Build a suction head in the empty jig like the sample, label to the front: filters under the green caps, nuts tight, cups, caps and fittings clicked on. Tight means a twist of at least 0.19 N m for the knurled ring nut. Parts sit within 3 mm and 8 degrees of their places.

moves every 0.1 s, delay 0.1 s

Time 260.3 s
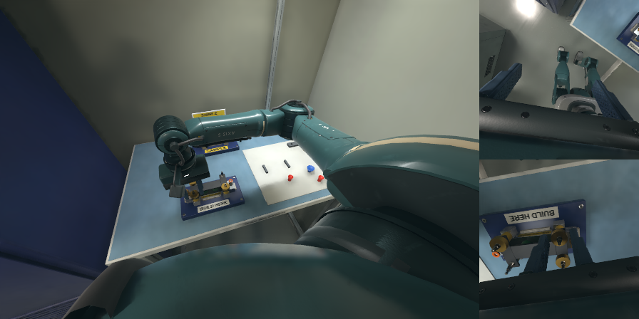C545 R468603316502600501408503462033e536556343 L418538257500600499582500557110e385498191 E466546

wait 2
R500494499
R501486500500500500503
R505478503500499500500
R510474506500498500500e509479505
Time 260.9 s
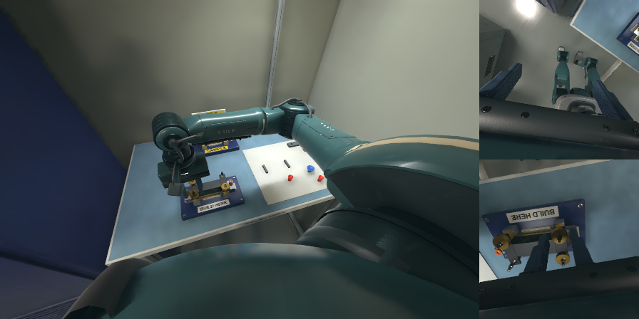C545 R468600316502600501407503462036e536555344 L418538257500600499582500557110e385498191 E466546

R517479511501494500500e520475506
R525489516501490500500e529485503
R534499521500486500500e541495500
R540506525500482500500e551498497
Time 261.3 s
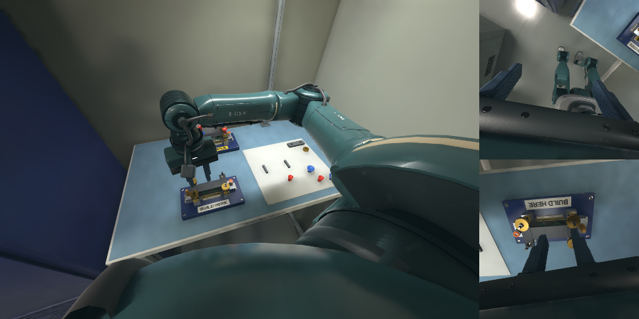C545 R475592321502600502411503454036e545547346 L418538257500600499582500557110e385498192 E466546

R542508527501476500500
R542509527501472500500
R541509527501470500500
R541509526501469500500
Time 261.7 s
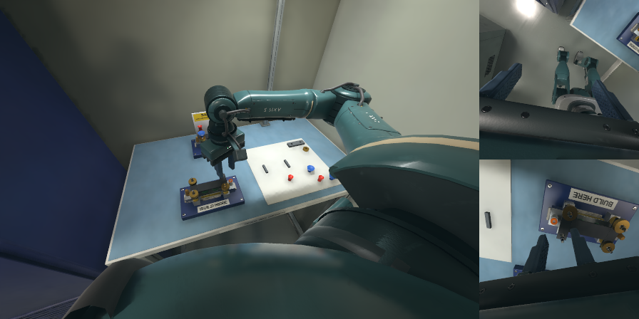C545 R493595332501600502432502427036e567546342 L418538257500600499582500557110e385498191 E466546

R542508527501468500500
R542508527501468500500
R541508527501468500500
R542508527500467500500
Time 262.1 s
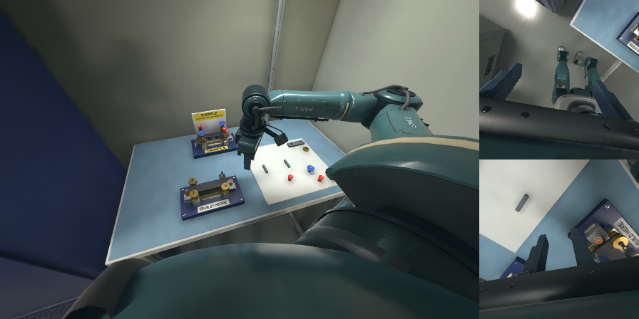C545 R512598344500600502473502404036e587544334 L418538257500600499582500557110e385498191 E466546

R543508527500467499500
R542508526501467499500
R542508526501467499500
R542507526501468499500
